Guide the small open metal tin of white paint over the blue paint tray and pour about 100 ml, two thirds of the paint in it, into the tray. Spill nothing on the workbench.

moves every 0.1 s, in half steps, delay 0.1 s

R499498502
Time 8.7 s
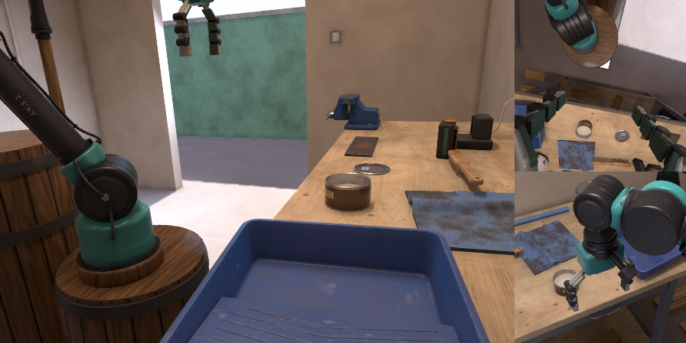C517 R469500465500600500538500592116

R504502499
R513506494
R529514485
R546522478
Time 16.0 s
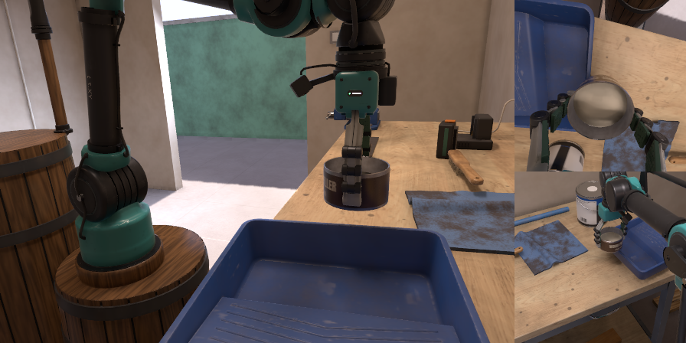C517 R533548377500600501538499592089

R481504404
R484502420
R489502436
R492500457
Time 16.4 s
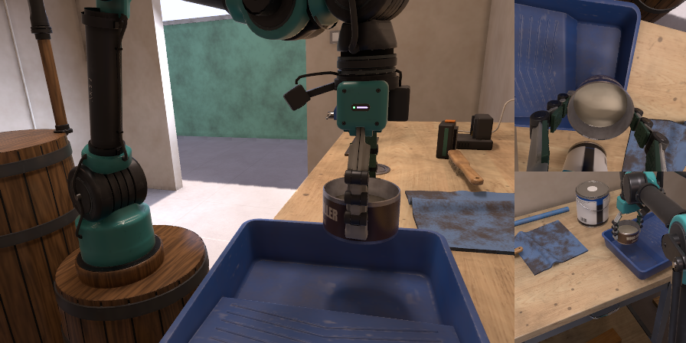C517 R529549357500600501538499592089

R494498475
hold
hold
hold
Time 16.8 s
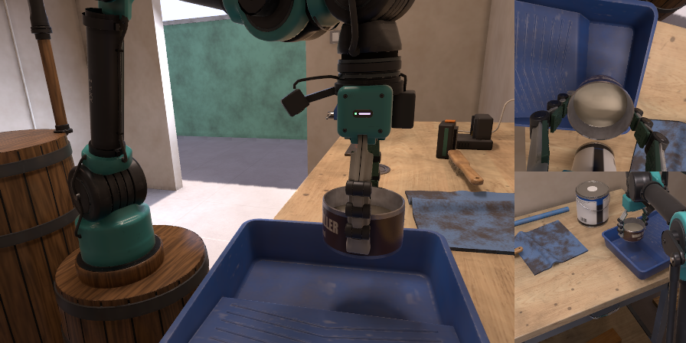C517 R528550350500600500538500592089

R499496502
hold
R499494504
hold
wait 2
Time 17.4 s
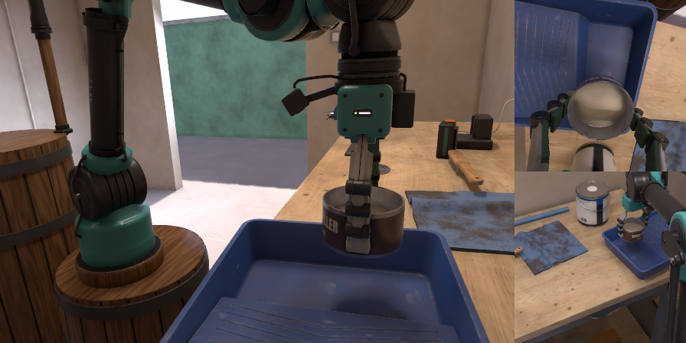C517 R528550350500600500538500592089

R499492502496500492500
R502490501493500485500
R502488501491500478500
R504488499489500473500
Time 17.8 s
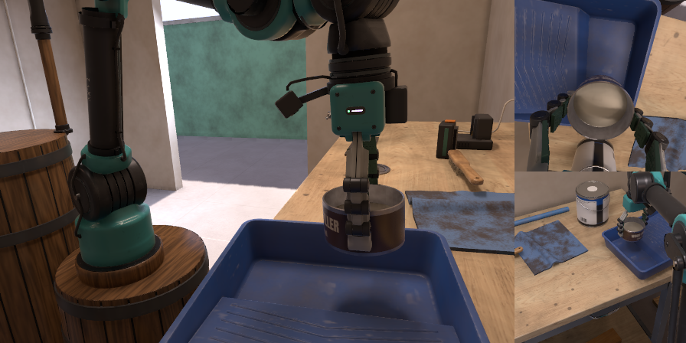C517 R528549350506600498538500593089

R502488501487500470500
R502488501487500470500
R502490501487500470500
R500492500487500470500
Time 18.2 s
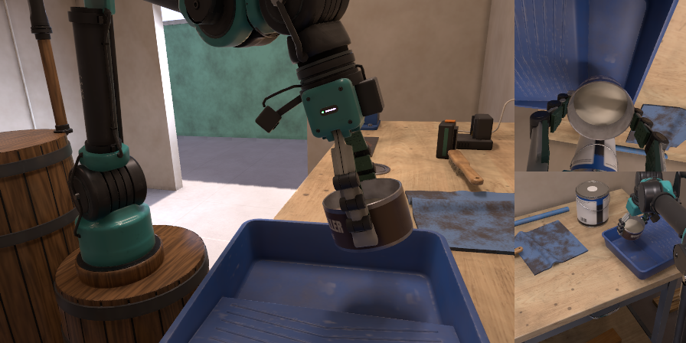C517 R530548349529595488538500593089

R499494502487500470500
R499494502489500471500
R499494502490500475500
R497494501492500482500
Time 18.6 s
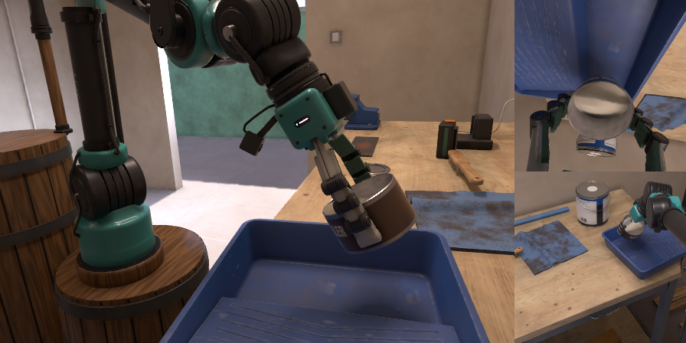C517 R530547349549585480538500593089

R497496501493500485500
R497494501493500485500
R497494503495500485500
R497494503495500485500
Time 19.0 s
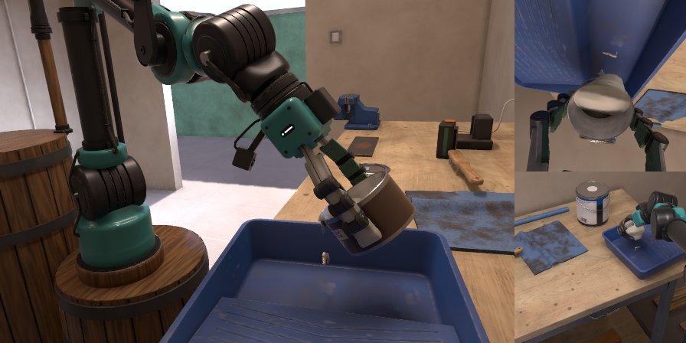C517 R530547349559577476538500593089

R497496503495500485500
R497494503495500485500
R497494503494500487500
R497494503494500487500
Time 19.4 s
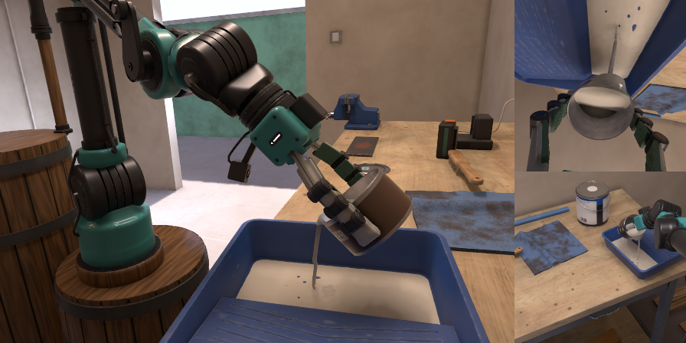C517 R529547349567569473538500593089

R497494503494500487500
R497496503496500488500
R497496503496500488500
R497496501495502490500
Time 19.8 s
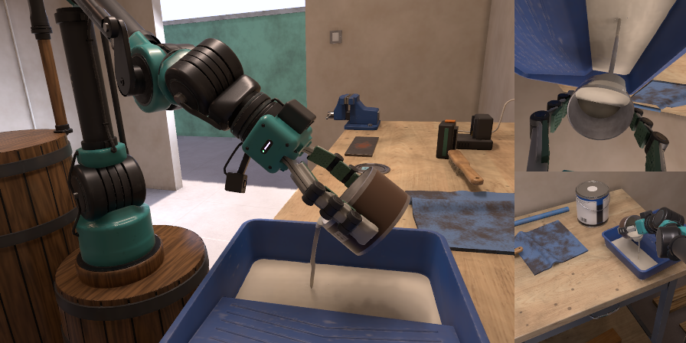C517 R529546350574561470538500593089

R497496503495502490500
R497494503495500490500
R495496502495500490500
R495496502497500490500
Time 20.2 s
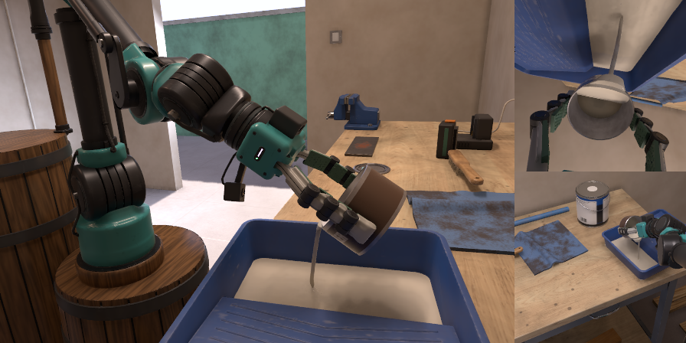C517 R528546350578554468538500592089

R497496503497500490500
R499496502496500492500
hold
hold
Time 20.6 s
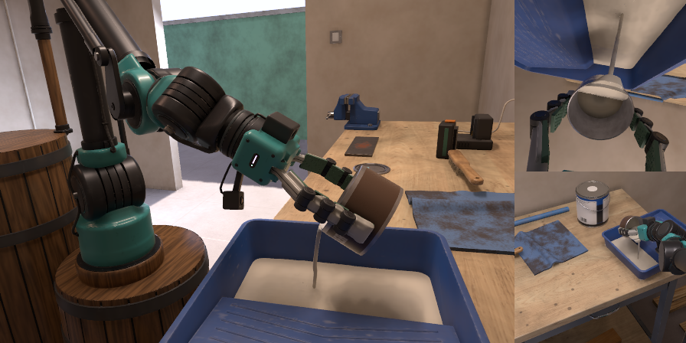C517 R528546350581548466538500592089

hold
hold
hold
hold
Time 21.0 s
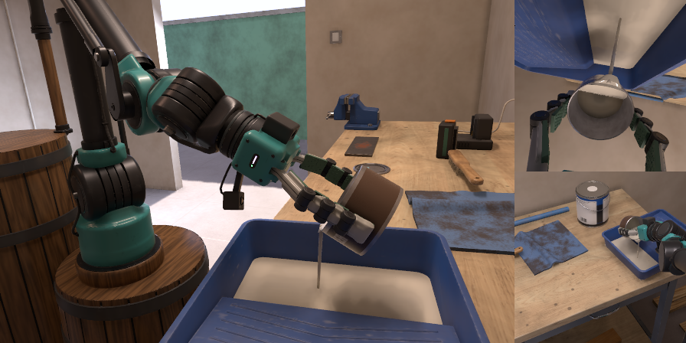C517 R528546350581548466538500592089

hold
hold
hold
hold
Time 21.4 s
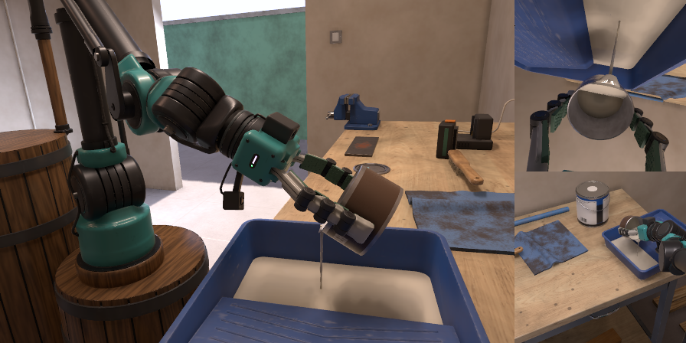C517 R528546350581548466538500592089

R501498503503498510500
R504498501508498520500
R504498499511500527500
R504500499513500530500
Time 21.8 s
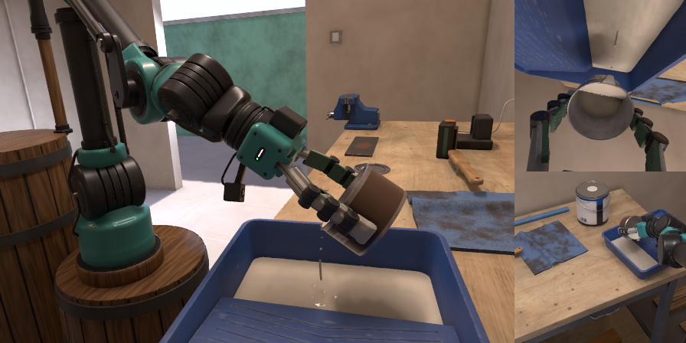C517 R529546350577555469538500593089

R503500499512500532500
R503500499512500532500
R502500501512500532500
R501498503513500530500
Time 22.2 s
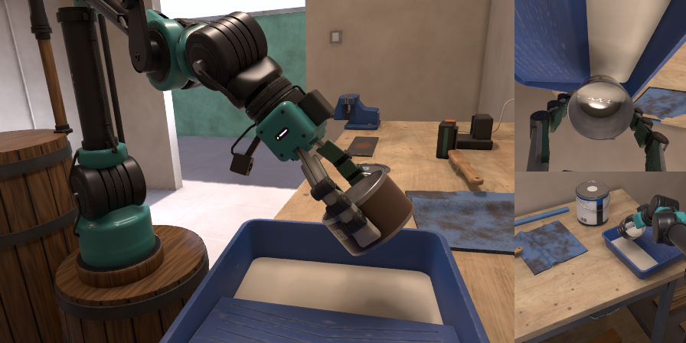C517 R529547349562575475538500593089

R501498503513500530500
R499498502512500532500
R497498501514500533500
R497498501514500533500
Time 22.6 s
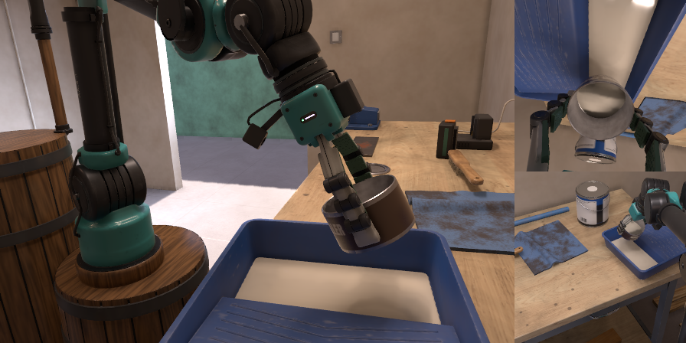C517 R529547349539591484538500593089

R497500503512500532500
R496502505513500530500
R494504504513500530500
R495506502513500530500
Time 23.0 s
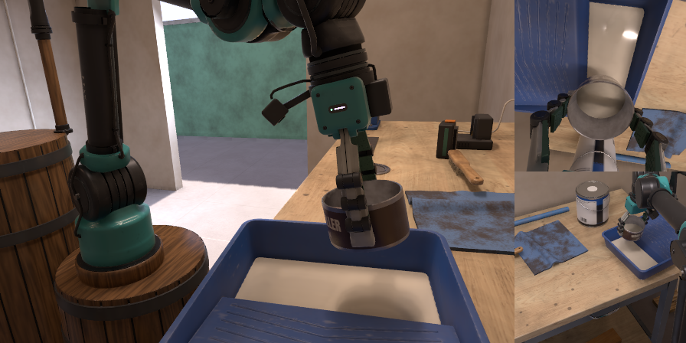C517 R529548350516598493538500592089

R495504502510500525500
R497502503507500515500
R499500504504500508500
hold
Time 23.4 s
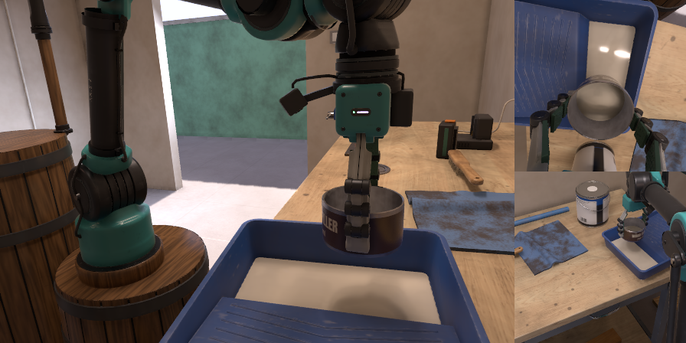C517 R528550350500600500538500592089

hold
hold
R500496511
R503496522
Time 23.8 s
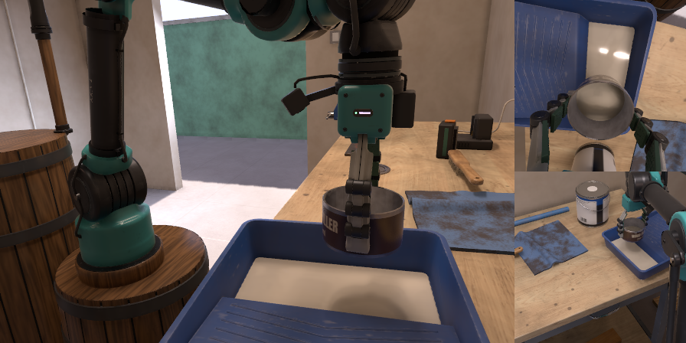C517 R528550350500600500538500592089

R505494538
R508492554
R512490574
R515490588
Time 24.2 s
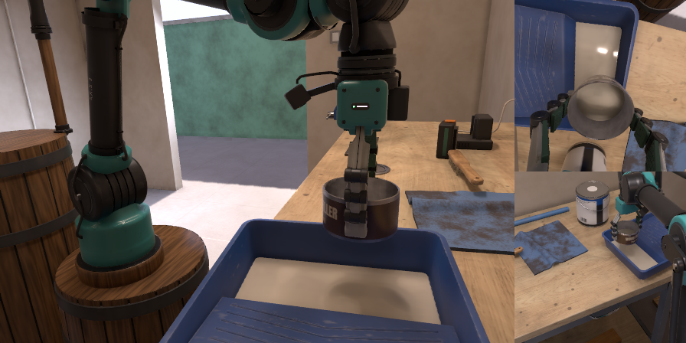C517 R529549358500600500538500592089

R516490597
R516490599
R516488599
R517488600
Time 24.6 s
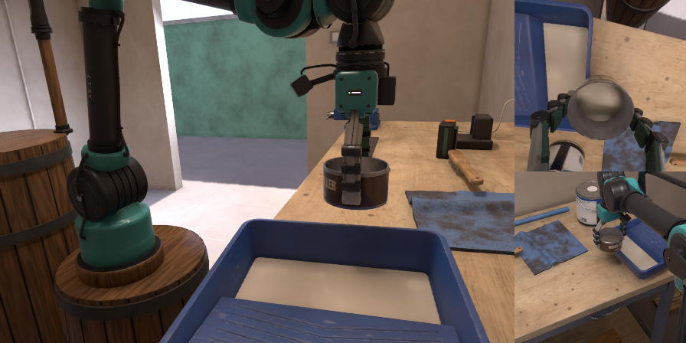C517 R534548381500600499538501592089

R517490600
R517490600
R517490600
R518496598
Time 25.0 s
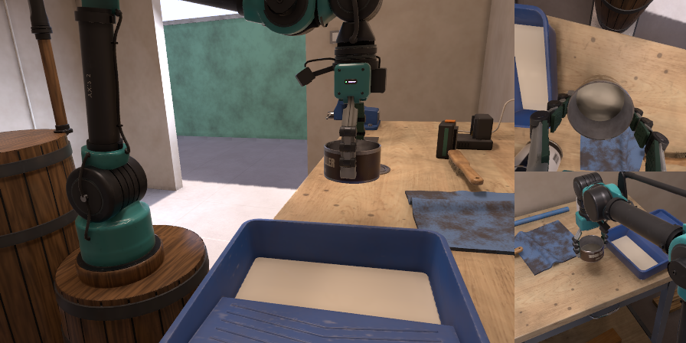C517 R538546403500600499538501592089

R517510595
R514528590
R512552574
R508570554
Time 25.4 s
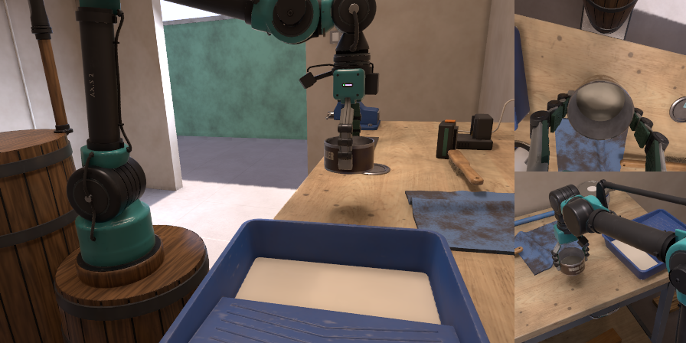C517 R542551423500600499538501592089

R504574529
R502566513
R501548504
R500532500
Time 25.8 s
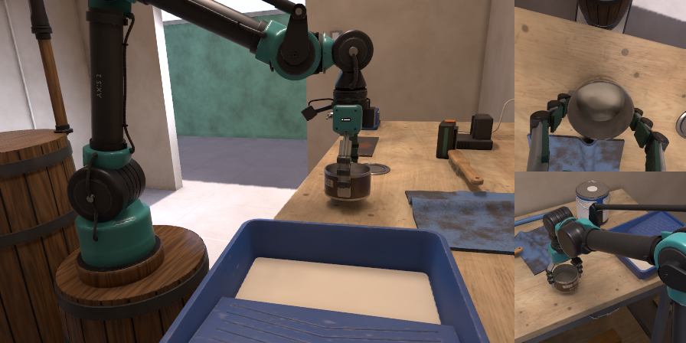C517 R543567429500600500538500592089

R498522499
R497514501
hold
hold
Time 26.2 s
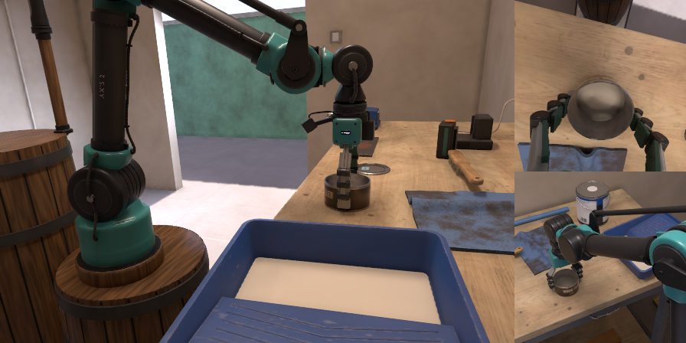C517 R543572429500600500538500592089

R500500500500500500527
hold
hold
hold
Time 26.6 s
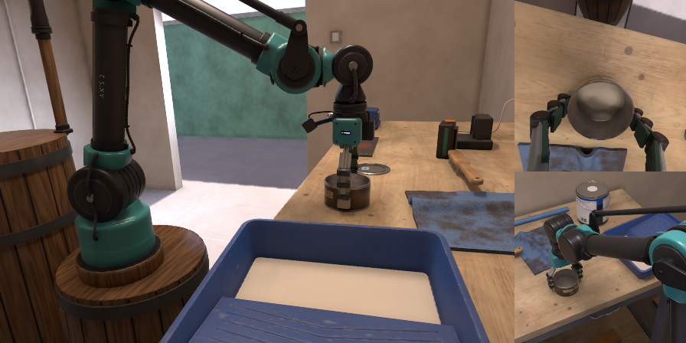C517 R543572429500600500538500592089

hold
hold
hold
hold
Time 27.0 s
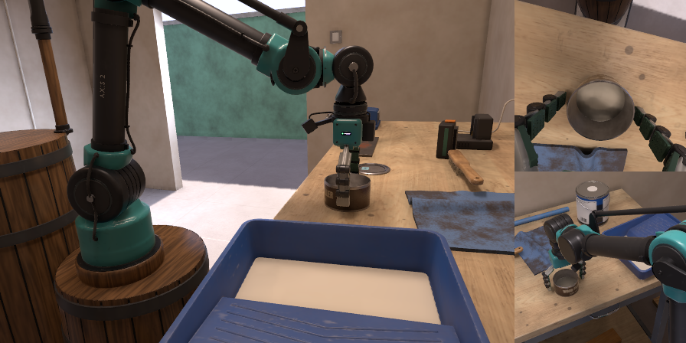C517 R543572429500600500538500592116

hold
R497488501
R497476501
R500458500
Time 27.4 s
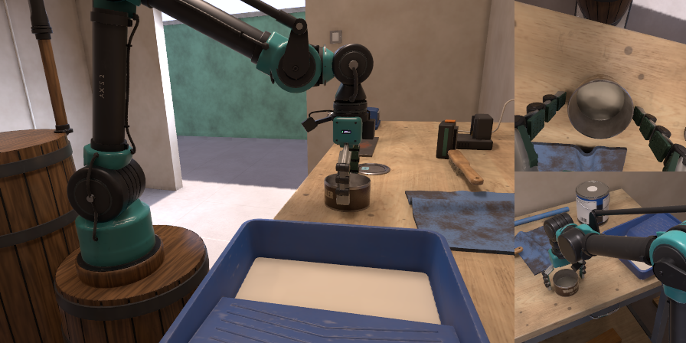C517 R543571429500600500538500592116

R500440500
R497422501
R497410501
R498404499
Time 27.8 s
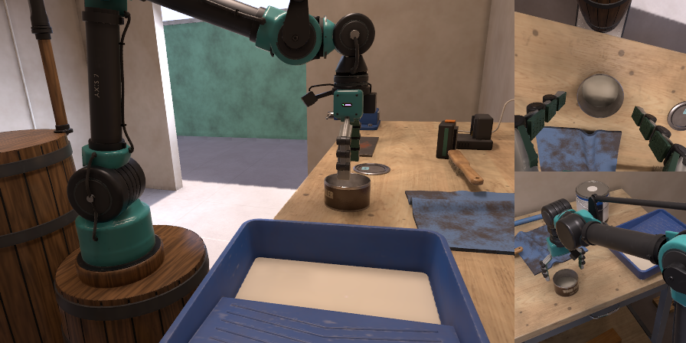C517 R543556429500600500538500592116

R498406499
R497418501
R499432502
R499452502
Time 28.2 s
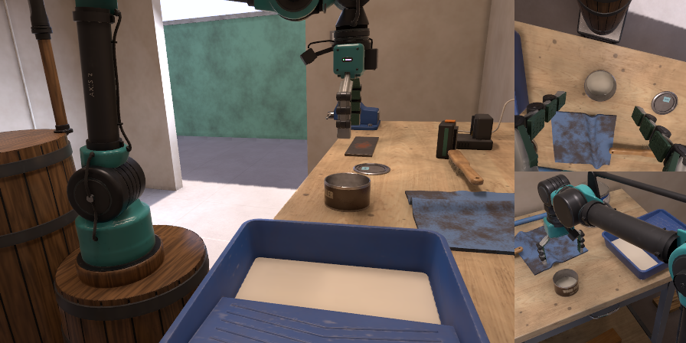C517 R543537429500600500538500592116

R498470499
R498486499
hold
hold
